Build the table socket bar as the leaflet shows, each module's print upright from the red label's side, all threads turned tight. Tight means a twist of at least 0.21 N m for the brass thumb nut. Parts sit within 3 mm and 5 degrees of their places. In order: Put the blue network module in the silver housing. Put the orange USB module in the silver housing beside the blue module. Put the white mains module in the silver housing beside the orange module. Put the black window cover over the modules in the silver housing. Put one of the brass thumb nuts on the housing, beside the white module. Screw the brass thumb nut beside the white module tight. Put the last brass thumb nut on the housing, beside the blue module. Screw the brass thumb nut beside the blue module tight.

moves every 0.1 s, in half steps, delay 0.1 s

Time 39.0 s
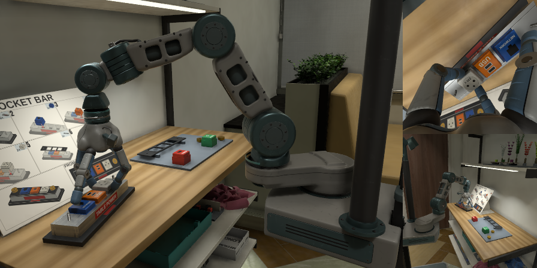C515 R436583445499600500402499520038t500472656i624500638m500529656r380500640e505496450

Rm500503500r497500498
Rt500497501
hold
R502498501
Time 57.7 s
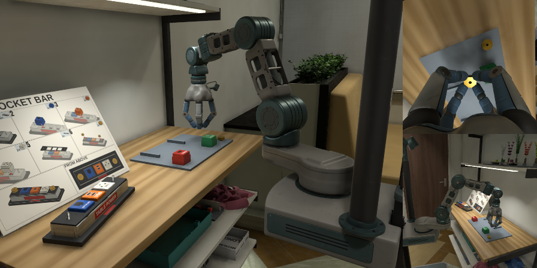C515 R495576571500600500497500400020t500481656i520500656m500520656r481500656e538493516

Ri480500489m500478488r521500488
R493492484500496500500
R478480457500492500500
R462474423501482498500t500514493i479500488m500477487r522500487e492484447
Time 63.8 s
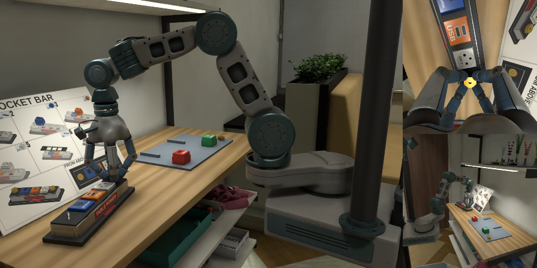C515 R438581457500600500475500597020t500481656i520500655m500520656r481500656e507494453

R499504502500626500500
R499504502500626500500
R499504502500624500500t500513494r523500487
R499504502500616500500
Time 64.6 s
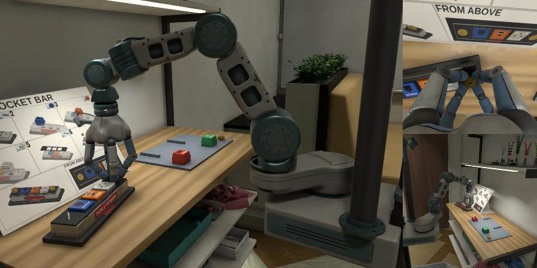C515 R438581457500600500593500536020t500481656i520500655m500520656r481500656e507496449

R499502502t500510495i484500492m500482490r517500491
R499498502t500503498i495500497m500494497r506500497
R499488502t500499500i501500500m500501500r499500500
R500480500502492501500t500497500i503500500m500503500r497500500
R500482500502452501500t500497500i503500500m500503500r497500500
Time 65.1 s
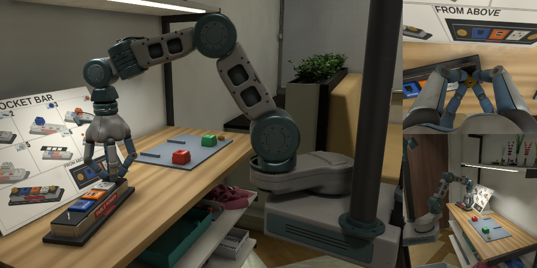C515 R438580457500600500593500536023t500480656i521500656m500522656r479500656e507496449

R502492501500410500500i502500500
R500500503500388497500t500497501i502500501r497500501
R500500500500384500500t500497501i502500501m500502501r497500501
R501500498500382500500t500497501i503500501m500502501r497500501
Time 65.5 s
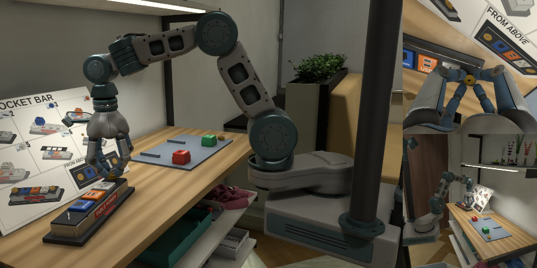C515 R438578457500600501553499585029t500476657i524500656m500524656r476500657e508495450

R500500500500382500500i503500501m500502501
R499500502498382499500t500498500m500502501
R500500500498384499500r499500500e498500509
R502500501500384500500t500499500
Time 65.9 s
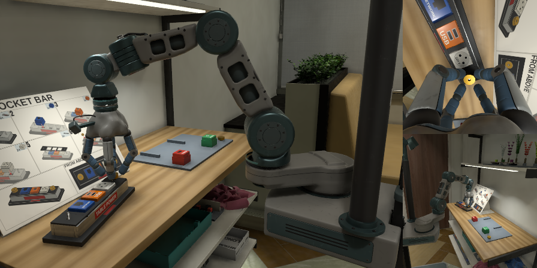C515 R438578457500600500470500595033t500473657i526500657m500526657r474500657e508494454

R501500498500382500500
R502500501501382498500
R499500502500384500500
R500500500500384500500
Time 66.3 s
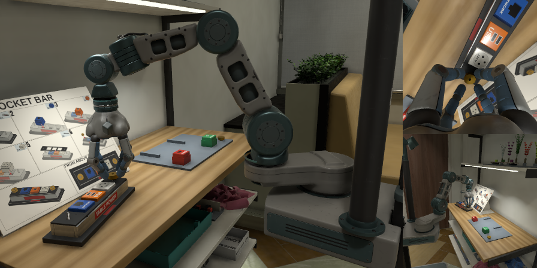C515 R438578457500600501408500539035t500473657i527500657m500526658r474500657e508494456

R500500500500382500500
R500500500500382500500
R500500500500382500500
R500500500500384500500
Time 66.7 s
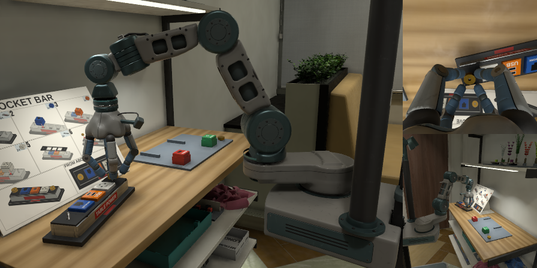C515 R438578457500600500410500456035t500473657i527500657m500526658r473500657e508494459

R500500500501384498500
R500498500501384498500
R500500500500382500500
R502500501500382500500
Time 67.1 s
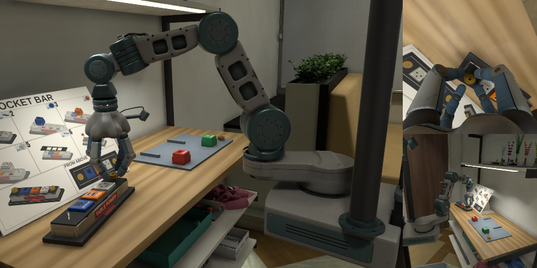C515 R438578457500600501474501403035t500473657i527500657m500526658r473500657e508494462

R502500501500382500500
R500500500500384500500
R500500500500384500500
R500500500500382500500
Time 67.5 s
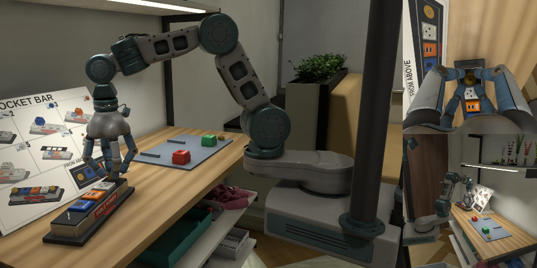C515 R438578457500600500557500418035t500473657i527500657m500526658r473500657e508494466

R500500500500390500500
R500500500500430500500
hold
hold
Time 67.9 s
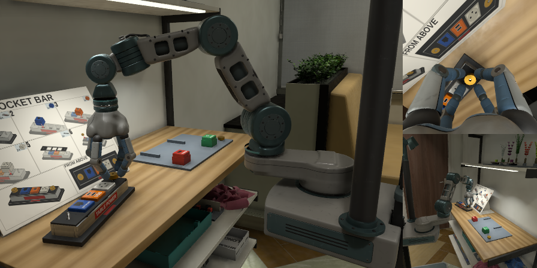C515 R438578457500600500594500467035t500473657i527500657m500526658r473500657e508495468

hold
R500508500t500504500i496500500m500495500r504500500
R500514500
Rt500504500m500495500r504500500
R500504500500508500500t500504500i496500500m500497500r504500500
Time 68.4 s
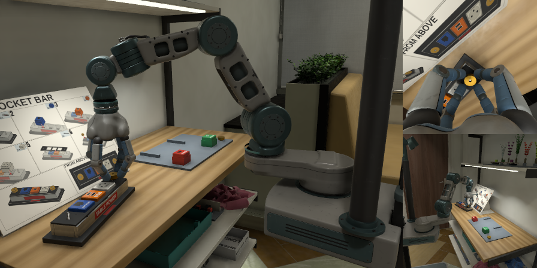C515 R438580457500600500594500467029t500476657i524500657m500524658r476500657e507496468

R500500500500548500500t500505498i493500497m500492496r507500497
R499500502500590500500t500511495i484500492m500482491r517500492
R500500500500612500500t500511494i482500490m500480489r518500490
R500498500500618500500t500509495i484500492m500482491r516500492
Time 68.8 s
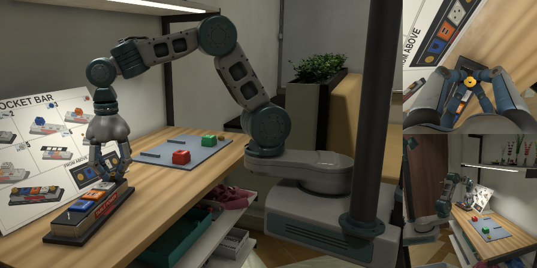C515 R438580457500600500578500438022t500480656i521500656m500521657r480500656e507495467

R500498500500618500500t500511494i482500490m500480489r518500490
R500498500500618500500t500512494i480500489m500478488r520500489e502496478
R500498500500618500500i478500488m500477487r521500488
R500498500500618500500t500513493m500476486r522500487
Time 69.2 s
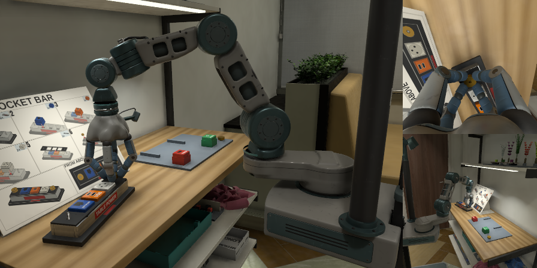C515 R438581457500600500504500400020t500480656i520500656m500520657r481500656e507495464

R500498500500618500500i478500487
R500498500500618500500
R500498500500618500500
R500498500500618500500
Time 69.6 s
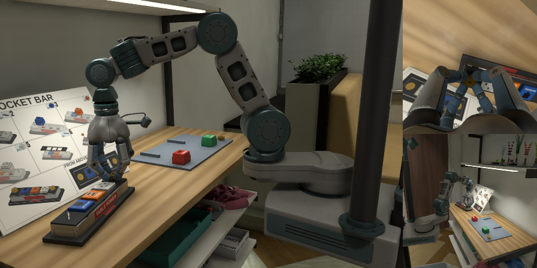C515 R438581457500600500427500432020t500480655i520500656m500519656r481500656e507494461

R500498500500618500500t500514493i477500487m500475485r523500487
R500496500500618500500
R500496500500618500500r523500486
R498498499500616500500
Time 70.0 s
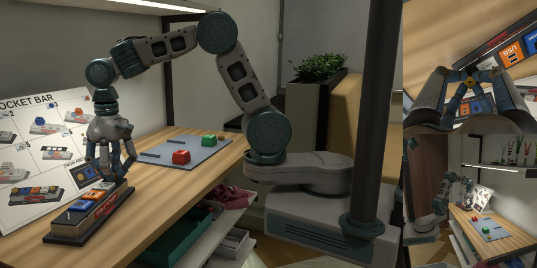C515 R438581457500600500401500512020t500480656i520500656m500519656r481500656e508494458

R498498499500616500500
R500498500500618500500
R500498500500618500500
R500498500500618500500
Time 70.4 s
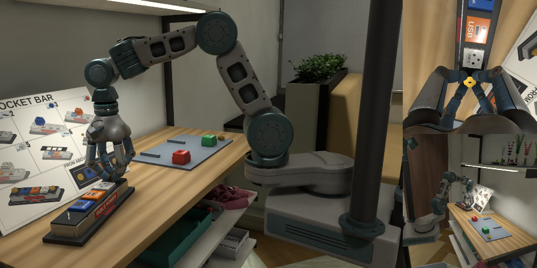C515 R438581457500600500444500583020t500480656i520500656m500519656r481500656e507494455

R499498502500618500500
R499498502502618501500
R500496500502618501500
R500496500500618500500
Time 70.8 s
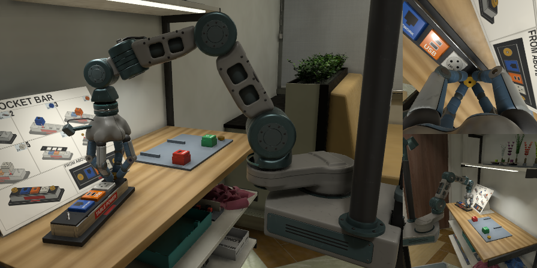C515 R438581457500600500526500596020t500480655i520500656m500519656r481500656e507495452

R499498502499618502500
R499498502502610501500
R500496500502570501500
R500498500500526500500
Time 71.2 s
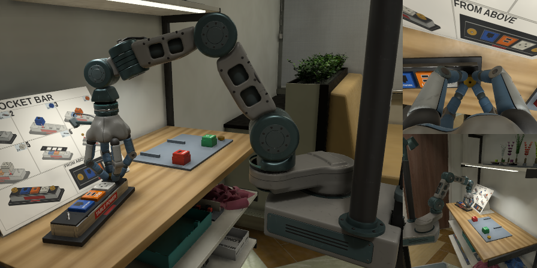C515 R438581457500600500590500545020t500481655i520500656m500519656r481500656e507495449

hold
R499496502
hold
Rt500510496i482500491m500481490r518500491
Rt500503498i494500497m500493497r506500497
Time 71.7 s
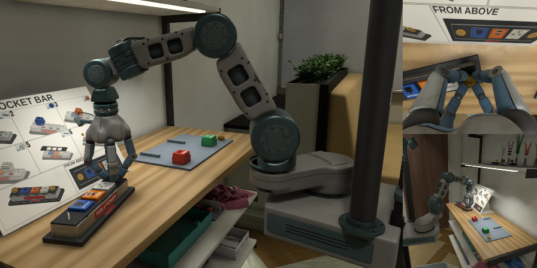C515 R438581457500600500594500534020t500480656i520500656m500520656r481500656e507496449

R499492502t500499500i501500500m500501500r499500500
R499488502t500497500i503500500m500503500r497500500
R500484500500492500500
R500490500500452500500
R500498500500410500500t500498500i502500500m500503500r498500500
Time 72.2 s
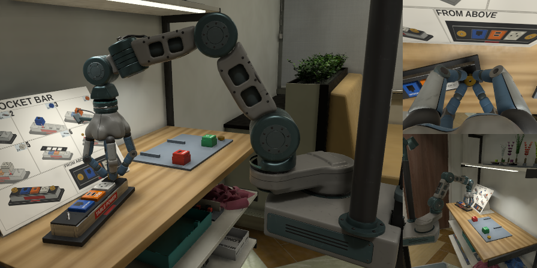C515 R438579457500600500593500536026t500478656i522500656m500523657r478500656e508495449

R500500500500388500500t500497501i503500501r497500501
R503500500500382500500t500497501i503500501m500503500r497500501
R503500500500382500500t500497501i503500501r497500501e501498506
R500500500500382500500t500498501i502500501m500502501
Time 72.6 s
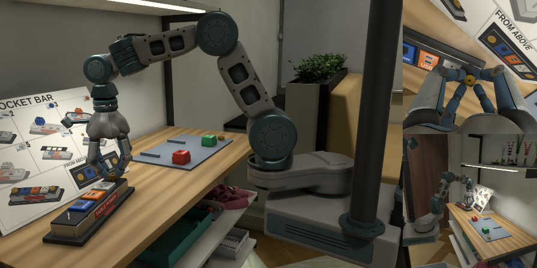C515 R438578457500600500545500590031t500475656i525500656m500525657r475500657e508494451

R500500500501382498500
R499500502501382498500
R500500500498382499500
R501500498498382499500
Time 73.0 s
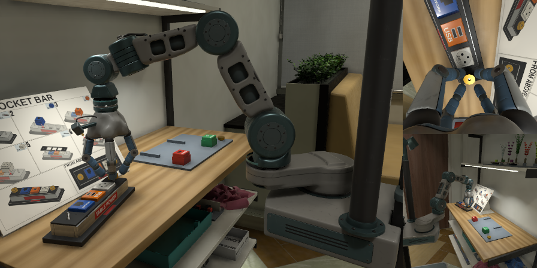C515 R438578457500600501461499592035t500473657i527500657m500527658r474500657e508494453

R502500501500384500500
R500500500500384500500
R500500500500382500500
R500500500500382500500
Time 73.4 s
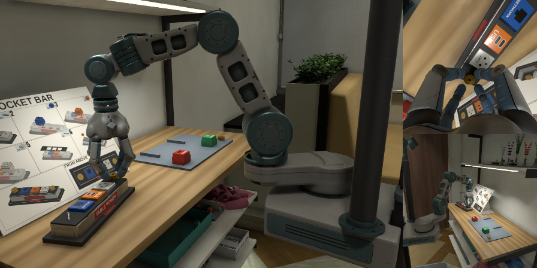C515 R438578457500600500405500531035t500473657i527500657m500527658r474500657e508494457

R500498500500382500500
R500498500501382498500
R500500500501382498500
R500500500500384500500
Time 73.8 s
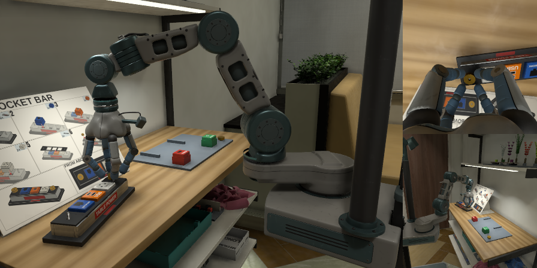C515 R438578457500600501415500447035t500473657i527500657m500527658r474500657e508494460

R502500501498384499500
R500500500500382500500
R500500500500382500500
R500500500500382500500
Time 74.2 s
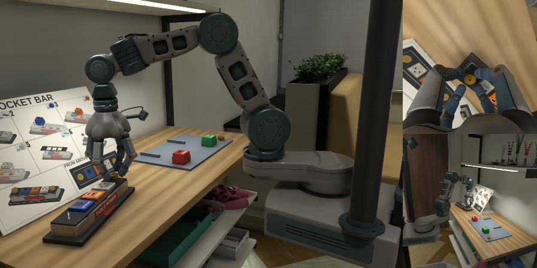C515 R438578457500600500485500401035t500473657i527500657m500527658r474500657e508494464

R500500503500382500500
R500500500500382500500
R500500500500384500500
R500500500500392500500
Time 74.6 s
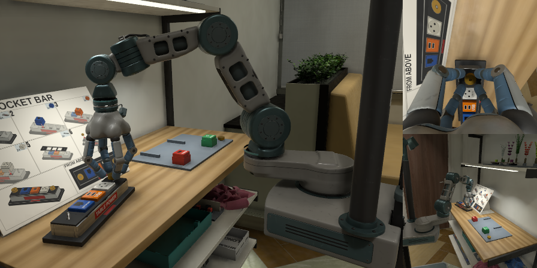C515 R438578457500600500565500424035t500473657i527500657m500527658r474500657e507495467

R500500500500430500500
hold
R500498500500496500500
hold
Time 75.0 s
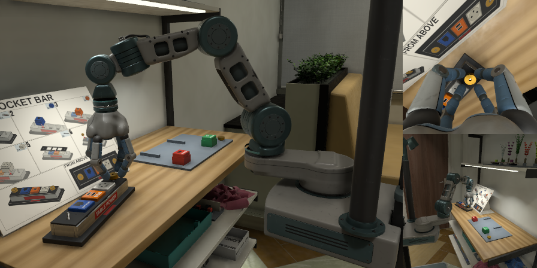C515 R438578457500600500594500467035t500473657i527500657m500527658r474500657e507496468

hold
R500508500t500505500i495500500m500494500r504500500
R500514500
R502512501t500505500i495500500m500494500r504500500
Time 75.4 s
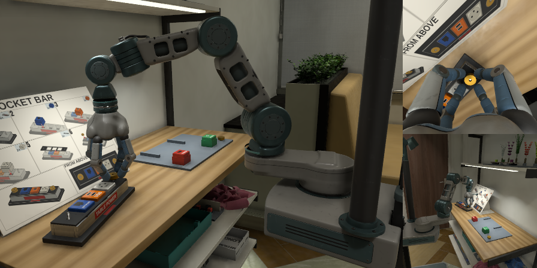C515 R438579457500600500594500467031t500475658i525500657m500525658r475500657e507496468

R502504501500508500500t500501500i499500500m500498499r501500500
R500500500500548500500t500504498i493500497m500492496r507500497
R500500500500592500500t500508496i487500494m500486493r513500494
R500500500500612500500t500510495i484500492m500483492r516500492e502492481
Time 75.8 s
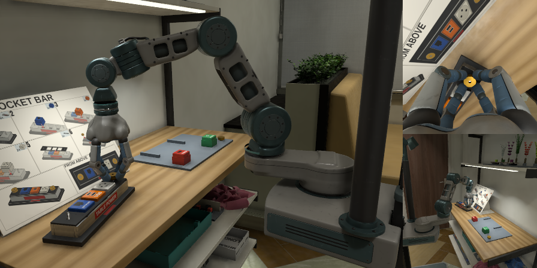C515 R438580457500600500584500446023t500479657i521500657m500521657r479500657e507496468

R498500499502616501500t500511494i483500491m500481490r517500491
R498498499502618501500i482500490m500480489r518500490
R500498500500618500500t500511494i481500490m500480489r518500490
R498498499500618500500t500512494i480500489m500478488r520500489
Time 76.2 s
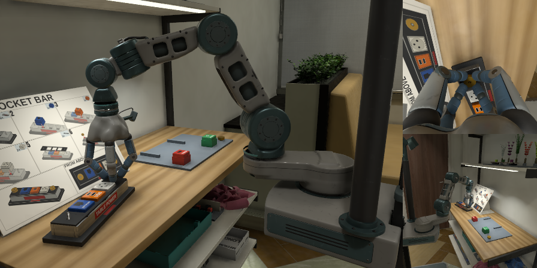C515 R438581457500600500515500401020t500480656i519500656m500520657r480500656e507495464

R497498500500618500500t500513494i479500488m500477487r521500489
R499498502502618501500i478500487r521500488
R499498502502618501500
R499498502500618500500i478500488
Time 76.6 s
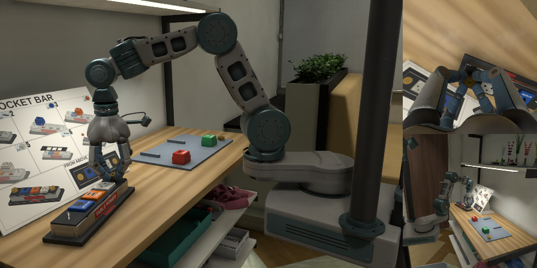C515 R438581457500600501435500424020t500480656i519500656m500520656r480500656e507494461

R499498502499618502500
R499498502500618500500
R499498502500618500500
R499498502500618500500i479500489m500478488r520500489
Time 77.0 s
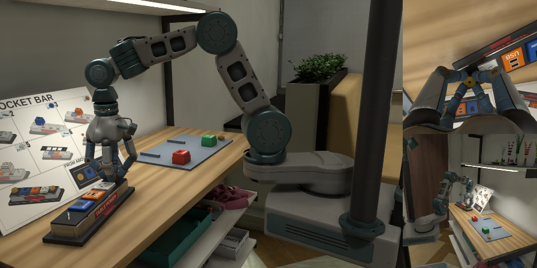C515 R438581457500600500400500501020t500480656i519500656m500519656r480500656e507494459

R500498500502618501500
R500498500502618501500
R500498500500618500500
R499498502500618500500
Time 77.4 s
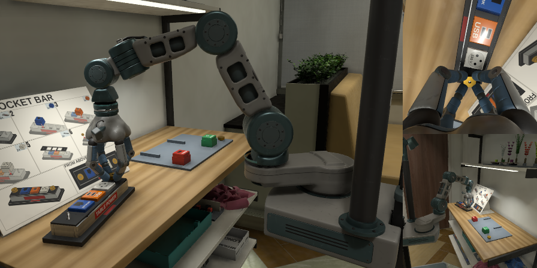C515 R438581457500600501436500576020t500480656i519500656m500520656r480500656e507494455

R499498502500616500500
R500498500502616501500
R500498500502618501500t500512494i481500489m500479488
R500498500499618502500
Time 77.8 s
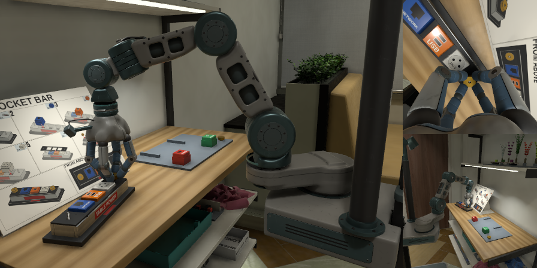C515 R438581457500600501515499599020t500480656i519500656m500520656r480500656e507495453

R500498500499618502500
R500498500500618500500
R500498500500610500500
R500498500500570500500
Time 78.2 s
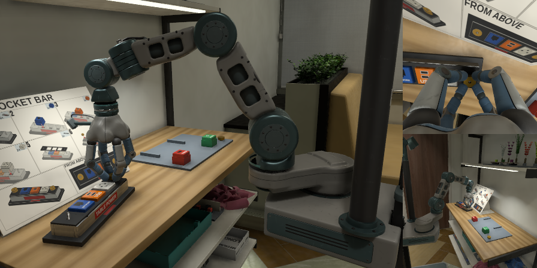C515 R438581457500600500585500553020t500480656i519500656m500520656r480500656e507495450

hold
hold
R500498500502500501500
hold
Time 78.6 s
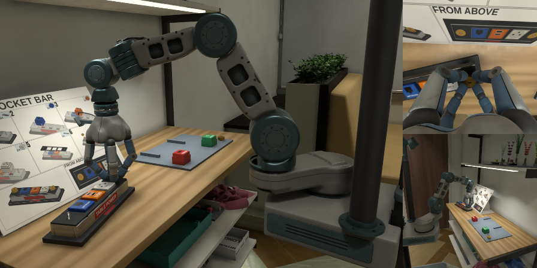C515 R438581457500600500594500534020t500480656i519500656m500520656r480500656e507495449

R500498500500500500500
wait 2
R500496500t500509496i485500492m500483491r515500492
R500494500t500503499i495500498m500494498r505500498
R500488500t500499500i501500500m500501500r499500500
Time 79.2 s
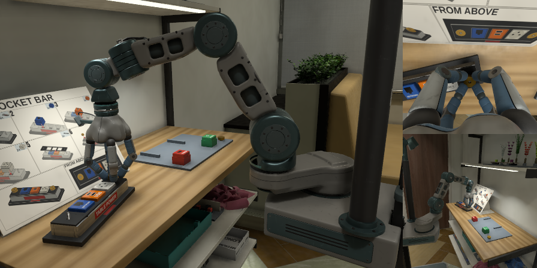C515 R438581457500600500594500534020t500480656i519500656m500520656r480500656e507495449

R500484500500492500500t500497500i503500500m500503500r497500500
R500486500500452500500t500497499i503500499m500503499
R500496500500410500500
R500502500500388500500t500497501i504500501m500503501r497500501
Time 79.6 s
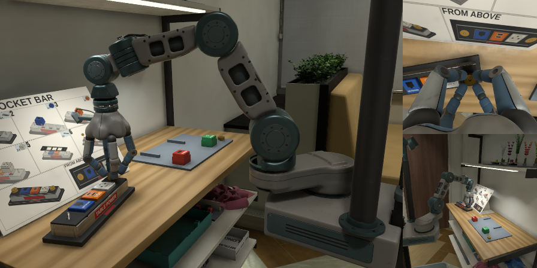C515 R438578457500600500588500547025t500478656i522500656m500522657r478500656e508495450

R502500501500382500500t500497501m500503501r497500501e499498507
R502500501500382500500i503500501m500503501r497500501
R500500500501382498500t500498501i502500501
R500500500501382498500
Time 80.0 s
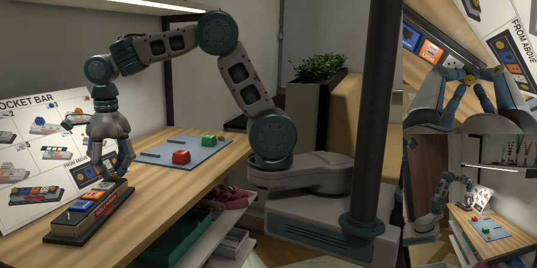C515 R438578457499600500524500597032t500474657i525500657m500525657r475500657e508494451

R500500500498382499500
R500500500498382499500r499500500
R500500500500382500500
R500500500500384500500
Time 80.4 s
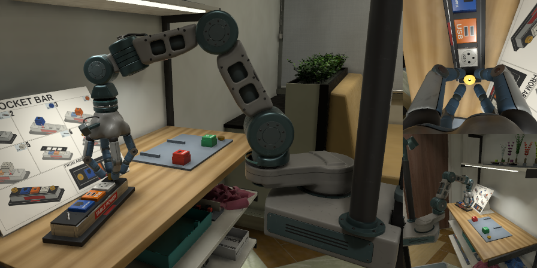C515 R438579457500600500442500581034t500473657i526500657m500527658r474500657e508494455

R500498500500384500500
R500500503500382500500
R502500501500382500500
R500500500501382498500
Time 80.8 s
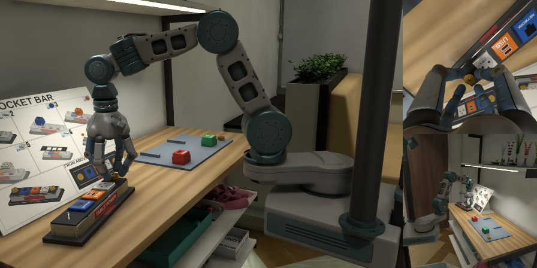C515 R438579457499600500400499509034t500473657i527500658m500527658r473500657e508494458

R500500500501382498500
R500500500500384500500
R500498500498384499500
R500498500500382500500
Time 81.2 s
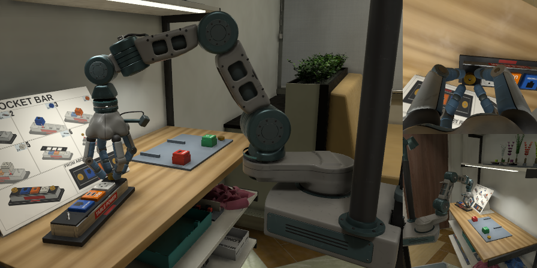C515 R438579457500600500428500430034t500473657i527500658m500527658r473500657e508494461

R500500500500382500500
R502500501500382500500
R500500500500382500500
R500500500500382500500
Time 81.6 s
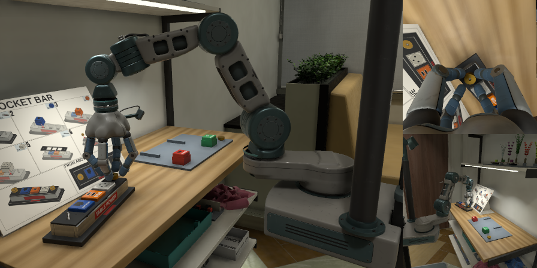C515 R438578457500600500507500400034t500473657i527500658m500527658r473500657e508494465

R500500500500384500500
R502500501500384500500
R500500500500390500500
R500500500500430500500
